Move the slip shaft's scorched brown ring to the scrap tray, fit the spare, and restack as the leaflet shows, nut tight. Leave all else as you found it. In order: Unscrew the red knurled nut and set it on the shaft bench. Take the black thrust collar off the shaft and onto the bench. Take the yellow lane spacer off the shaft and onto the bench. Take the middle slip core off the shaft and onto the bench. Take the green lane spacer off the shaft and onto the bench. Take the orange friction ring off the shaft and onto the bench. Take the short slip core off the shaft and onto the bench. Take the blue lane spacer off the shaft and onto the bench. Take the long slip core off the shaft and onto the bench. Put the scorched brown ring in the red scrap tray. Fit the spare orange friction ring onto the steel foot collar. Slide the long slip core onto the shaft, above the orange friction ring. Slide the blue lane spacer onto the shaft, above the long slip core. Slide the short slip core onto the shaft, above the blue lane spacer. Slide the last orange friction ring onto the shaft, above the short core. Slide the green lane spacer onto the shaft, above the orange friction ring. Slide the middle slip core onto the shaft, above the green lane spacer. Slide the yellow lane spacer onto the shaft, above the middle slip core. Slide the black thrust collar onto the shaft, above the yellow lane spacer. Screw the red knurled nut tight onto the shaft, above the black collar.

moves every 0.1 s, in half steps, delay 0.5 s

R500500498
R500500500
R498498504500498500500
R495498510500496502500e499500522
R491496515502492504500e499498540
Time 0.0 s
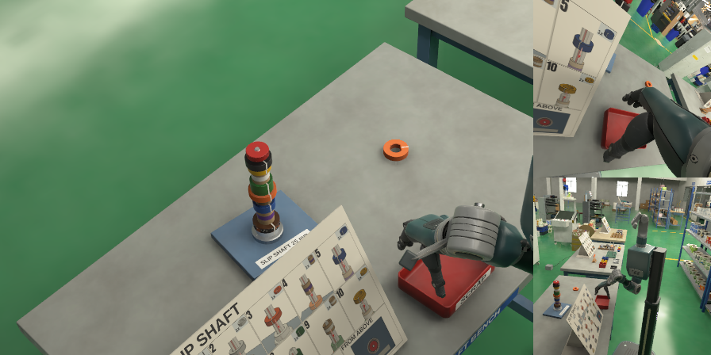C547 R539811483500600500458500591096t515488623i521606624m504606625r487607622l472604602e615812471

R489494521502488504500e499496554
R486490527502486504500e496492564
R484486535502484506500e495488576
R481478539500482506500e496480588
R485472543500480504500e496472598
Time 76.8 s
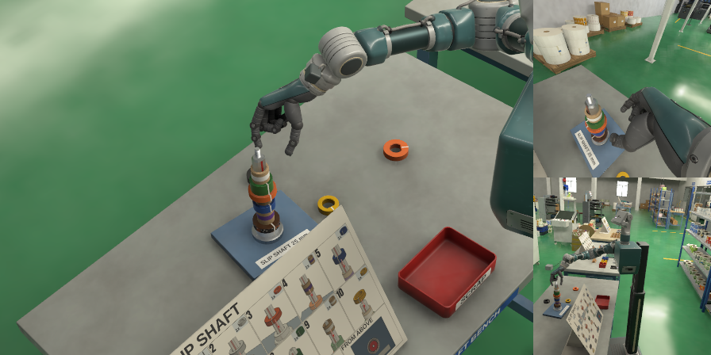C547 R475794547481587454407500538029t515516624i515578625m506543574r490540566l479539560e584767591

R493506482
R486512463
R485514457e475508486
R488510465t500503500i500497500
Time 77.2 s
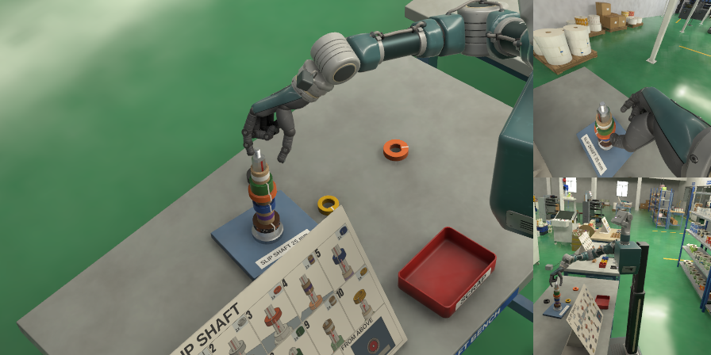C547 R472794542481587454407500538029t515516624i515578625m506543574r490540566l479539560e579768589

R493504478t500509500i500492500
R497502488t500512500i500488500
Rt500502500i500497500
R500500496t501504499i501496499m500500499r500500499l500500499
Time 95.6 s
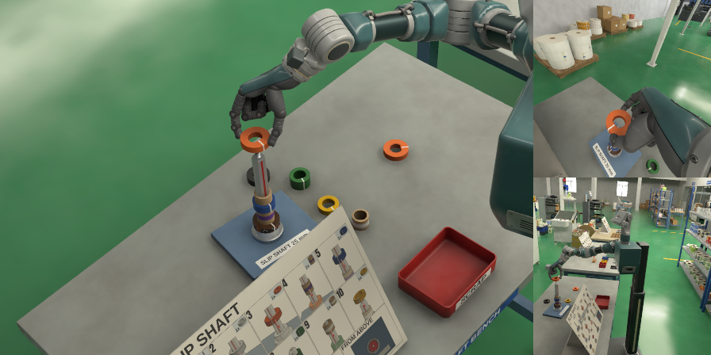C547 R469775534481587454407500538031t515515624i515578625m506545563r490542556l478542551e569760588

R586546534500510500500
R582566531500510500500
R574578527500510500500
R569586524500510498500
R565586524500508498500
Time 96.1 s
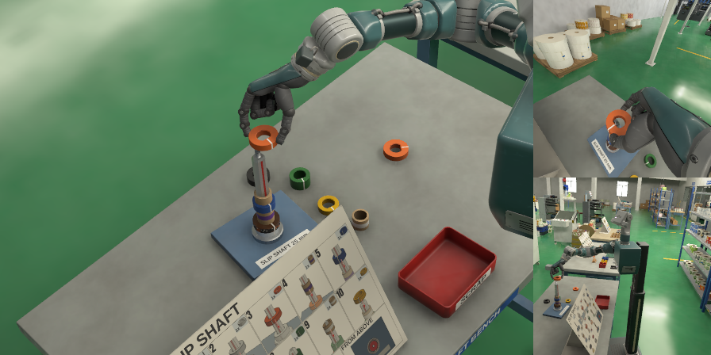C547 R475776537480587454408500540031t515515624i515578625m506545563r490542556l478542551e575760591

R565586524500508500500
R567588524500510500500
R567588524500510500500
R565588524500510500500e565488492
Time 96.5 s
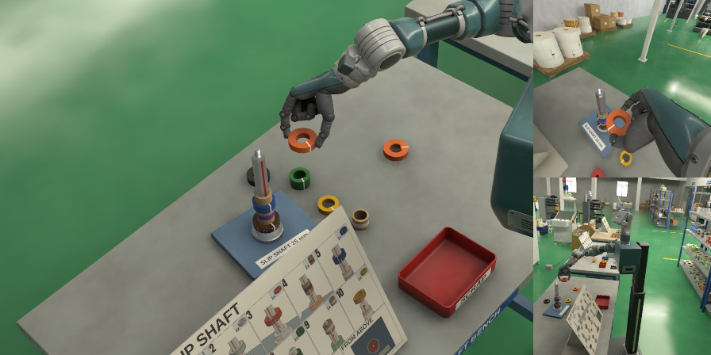C547 R492789544476586456412499547031t515515624i515578625m506545563r490542556l478542551e596762595

R565588524500510498500e555488491
R561590522500510498500e547498487
R545594515500508500500e533518482
R530594508t501514498i501487498r500501500e517532479
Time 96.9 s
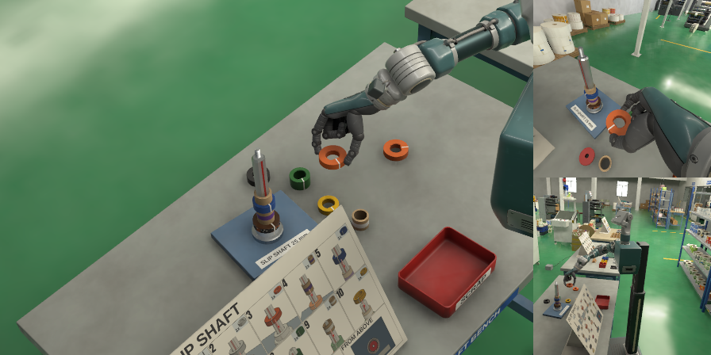C547 R505807550474586457415500552031t515515624i515578625m506545563r490542556l478542551e614763594

R514576501t500505500i500496500
R504550498t500499500i500501500r500499500
R500524498t500499500i500501500r500499500
Rt500498500i500501500
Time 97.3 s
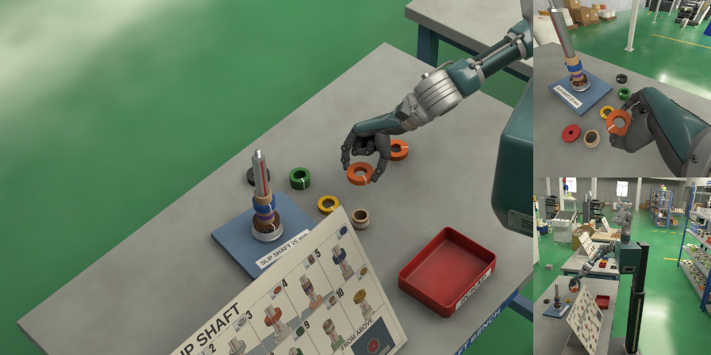C547 R518826556471587459419500558031t515515624i515578625m506545563r490542556l478542551e626762591

Rt500498500i500502500
Rt500495500i500506500m500499502r500500501l500499501
Rt500492500i500510500m500499505r500498503l500500503
R500496498t499491500i499511500m500498507r500499506l500499504
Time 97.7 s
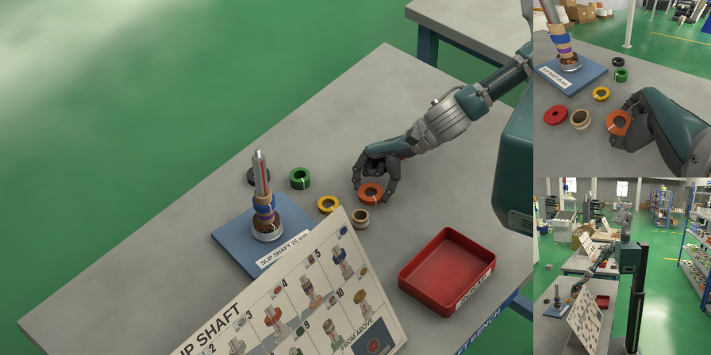C547 R522843557470586459420500560033t515514624i515579625m506545563r490542556l478542551e628769587

R500472498t499493500i499509500m500499507r500499504l501497504
R494444498t499504500i499497500m500500506r500500507l501498506
R472432494500496500500t500511500i500488500r500500505
R444432490500492500500t500512500i500488500
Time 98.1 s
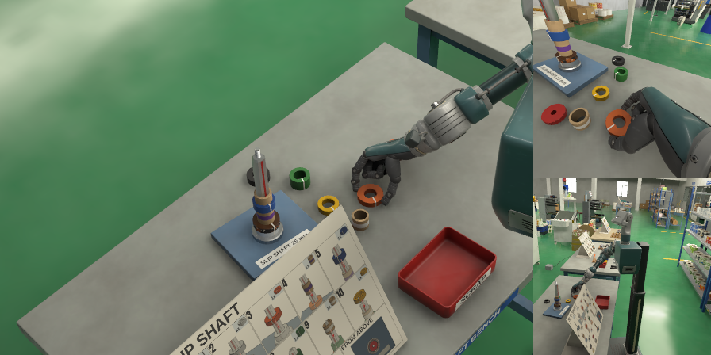C547 R522843557470586460420500560038t516510624i516582625m506544564r490541557l478542552e628769587

R421440487500488500500t501504500i501496500
R409446484500486500500t500499500i500499500
R403448484500484500500t500499500i500499500
R405448484502484500500t500506499i500492499m500500499r500500499l500500499e409500510
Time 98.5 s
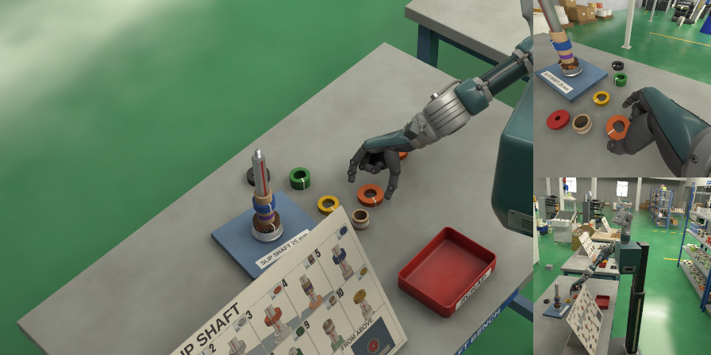C547 R521836557470586460420500560045t515506624i515588625m506543573r490540564l479539558e628766589

R405450484502484500500t500501500i500498500m500500501r500500499l500499500
R405450484500486500500t500504500i500497500m500500501
R409456476500486500500t500500501i500503500r500500501
R418462465502488502500i500502500
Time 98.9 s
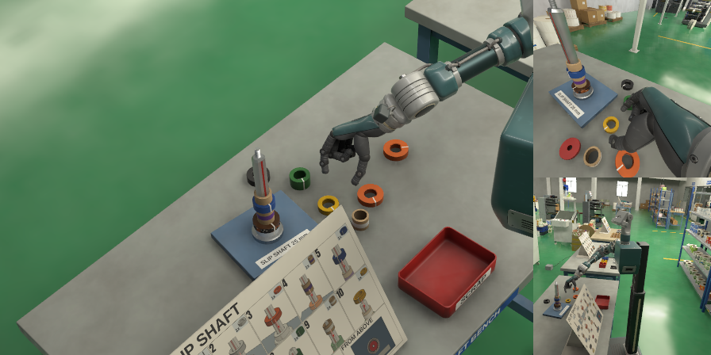C547 R504824555474586457415500552034t515512624i515580625m506544574r490540566l479539560e616767592

R439478454502492502500t500499500
R461492451
R482498469
R497498488
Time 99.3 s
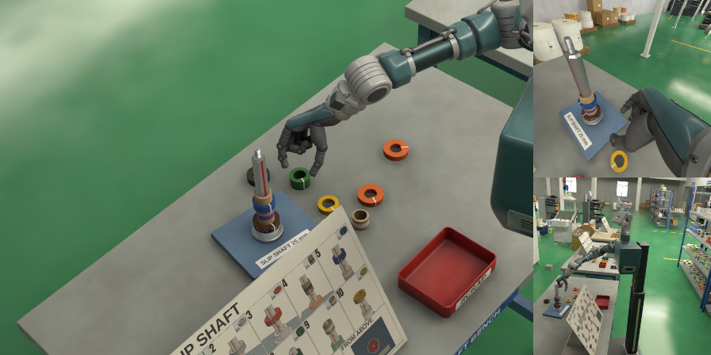C547 R484813551479586454409501542028t515516624i515575625m506543574r490540565l478539560e596767593

hold
hold
R493506480
R486512463e477510487
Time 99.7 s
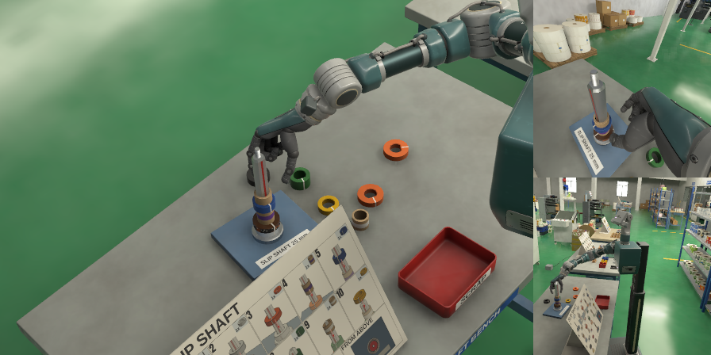C547 R472810542481587454407500537030t515516624i515578625m506544575r490540566l478538560e581769589

R485514457
R486510465t500503500i500498500
R493508478t500509500i500492500
R499502488t500512500i500489500
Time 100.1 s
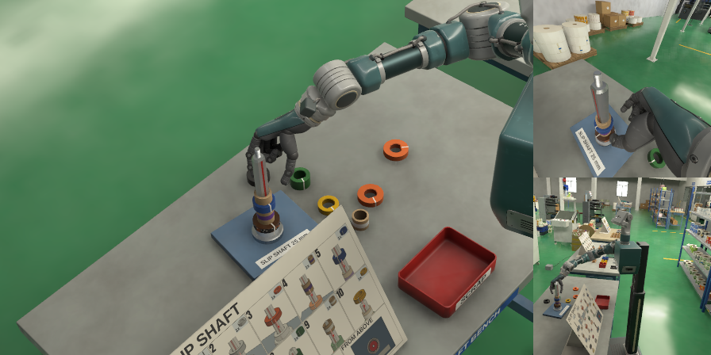C547 R472810542481587454407500538030t515515624i515578625m506544575r490540566l478538560e581769588

Rt500511500i500489500
Rt500503499i500497499m500500499r500500499l501501499
Rt501509497i502492497m500500497r500500497l501501498
Rt501515496i502486496l501500497
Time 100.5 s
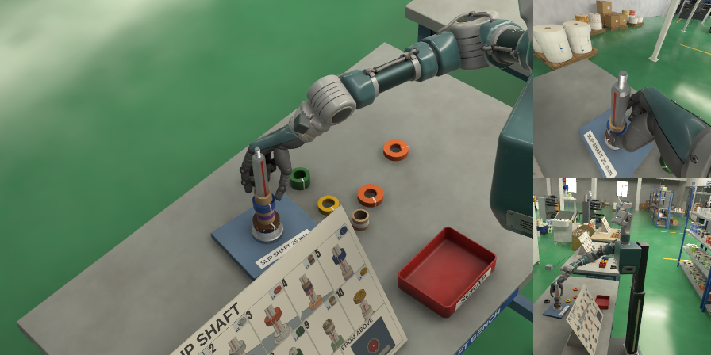C547 R469813534481587454407500538028t515517624i515576625m506544575r490540566l478538560e576772585

Rt501515496i502486496m500500497r500500497l501500497
Rt501516496i502485496m500500497r500500497
R500500498m500500497r500500497l500500498
Rm500500497r500500497l500500498
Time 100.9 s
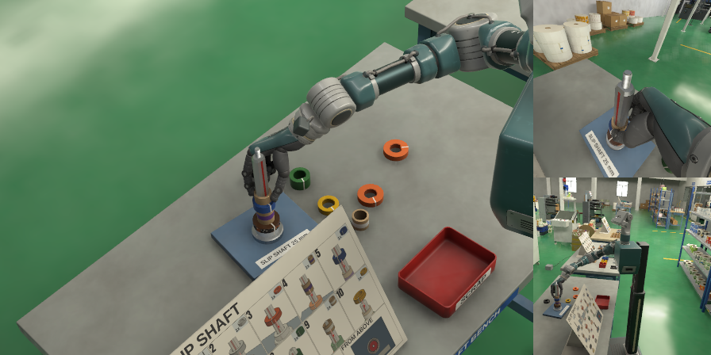C547 R469813534481587454407500538017t515524625i515569625m507544574r490540566l479539559e575773584

Rm500500497r500500497l500500498
hold
Rm500500497r500501498l500501498
hold
R500498498
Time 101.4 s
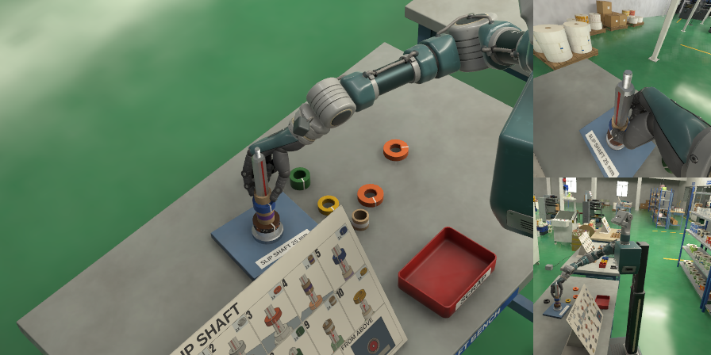C547 R469813534481587454407500538016t515525624i516568625m507544569r490540561l479539555e575773584

R500490498m500501498r500501499l500501499
R500480498
R500458498
R500438498500500500500r499501499l500501499
R500416498
R500400498e485454519
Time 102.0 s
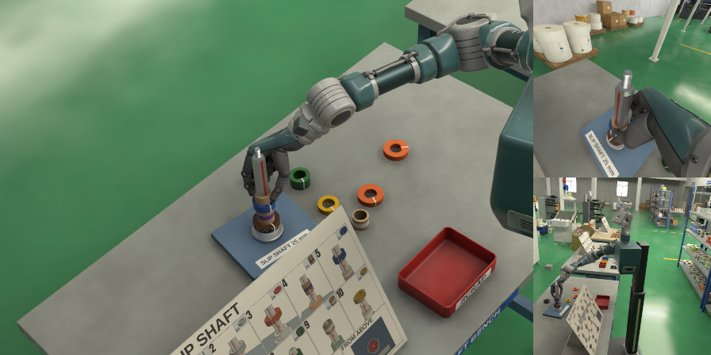C547 R469813534481587454407500538016t515525624i516568625m507544564r490541558l479540552e575773584

R500392498e481448519
R500392498e481450515
R498408498
R500432498
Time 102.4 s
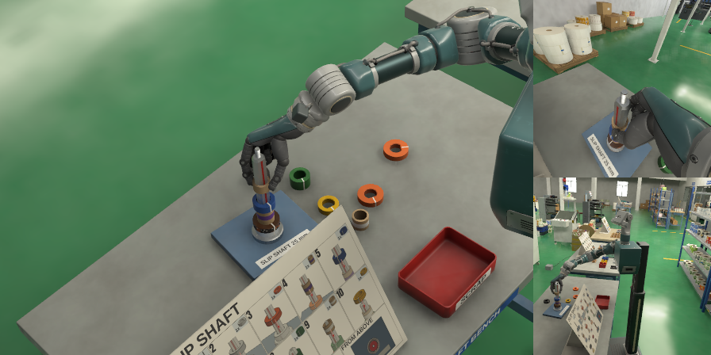C547 R469803534481587454407500538016t515525624i516568625m507545563r490542557l478542551e574770586

R500464496
hold
hold
hold
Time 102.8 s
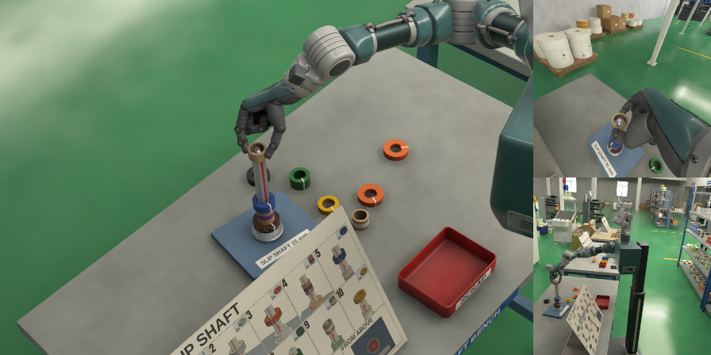C547 R469781534481586454408500538016t515525624i516568625m507545563r490542556l478542551e571760589

hold
hold
R502500496
Rt502516496r500501499
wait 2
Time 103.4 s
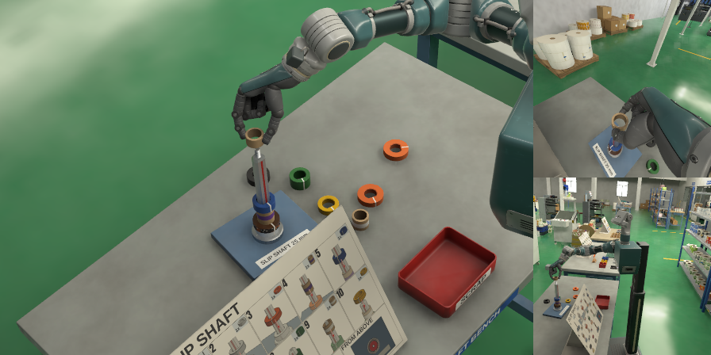C547 R469774534481586454407500538016t515525624i516568625m507545563r490542556l478542551e569756590

R521504517500504500500
R542510541500508500500
R558526560500510500500
R562544564500512500500
R558566558500512500500
R549578549500512500500e580510509
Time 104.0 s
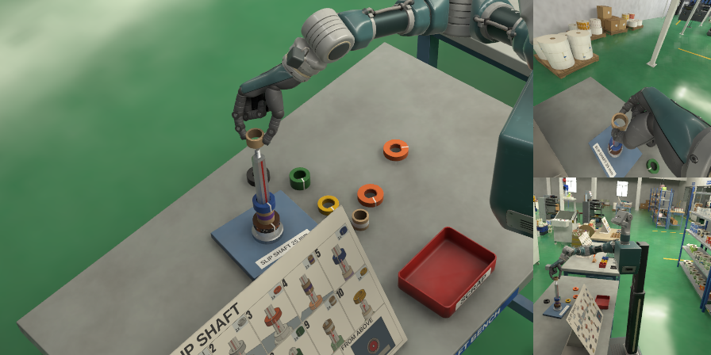C547 R469775534481586454407500538016t516525624i516568625m507545563r490543556l478542551e569756590

R545586543500512500500e572508505
R545588543500512498500
R545588543500512500500
R543588545502514500500
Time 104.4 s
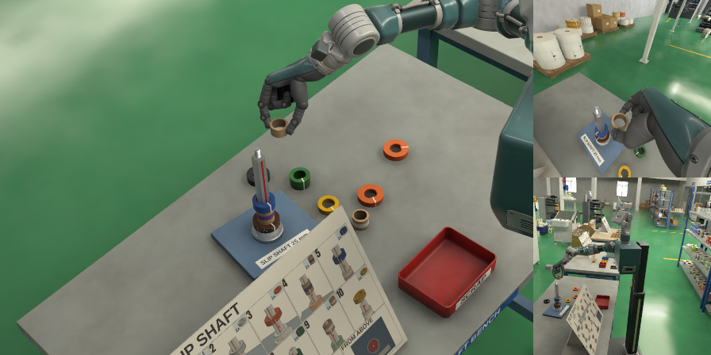C547 R479780546478586455410500544016t516525624i516568625m507545563r490543556l478542551e584757595

R543588543500514500500
R543588543500512500500
R543588541500512500500
R540590537502512500500
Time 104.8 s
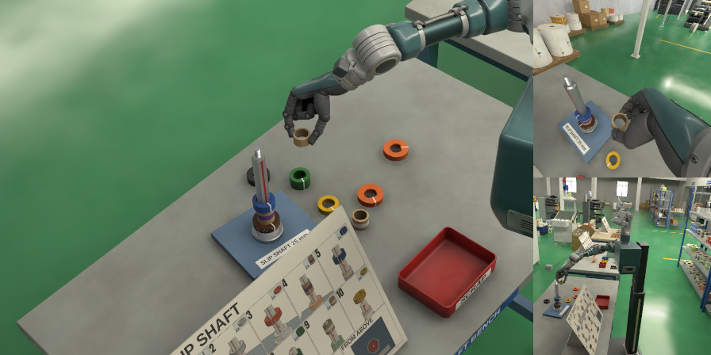C547 R490800558474586457415500553016t516525624i516568625m507545563r490543556l478542551e600760596

R530594528502508500500
R519592515500504500500t501513497i501489498e503530484
R510572505t500504499i500496499e495526488
R502546500t500499500i500501500e495520490
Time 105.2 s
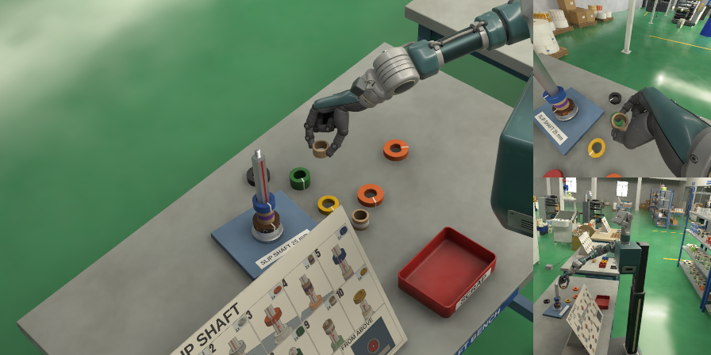C547 R499819568470586460420500561016t516525624i516568625m507545563r490543556l478542551e611763594

R500522498t500498500e496512494
R500506498t500498500i500501500
Rt500498500i500502500
Rt500494500i500506500m500500502r500499501l500499501
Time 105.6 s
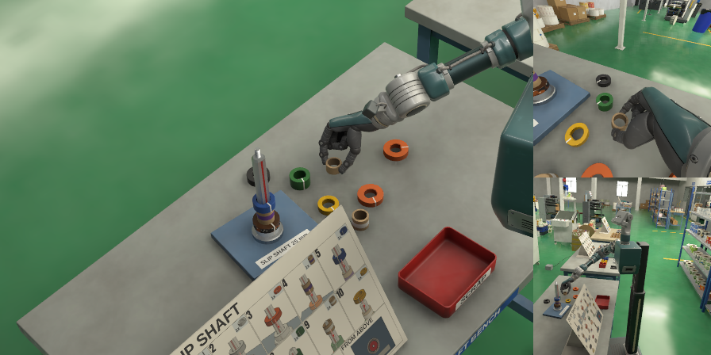C547 R505839573468586461423500564016t516525624i515568625m507545563r490543556l478542551e616768591

Rt500494500i500507500m500499506r500499502
Rr500500505l501498505
Rm500500506r500499504l501499504
Rm500500506r500499506l501499506
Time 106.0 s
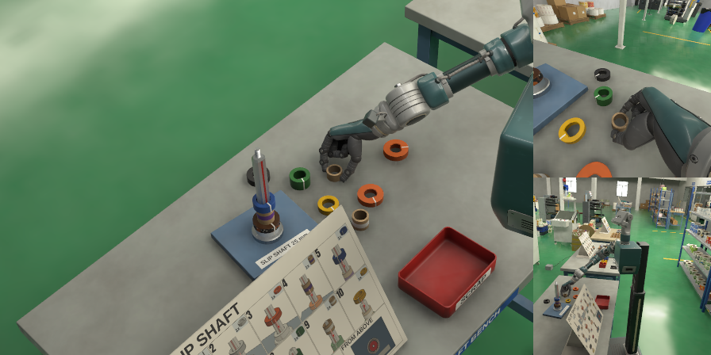C547 R505843574468586461424500564020t516523624i515570625m507545563r490543556l478542551e615771589

hold
Rr500499504l501499503
Rr500500502l500500502
Rr500500502l500500501
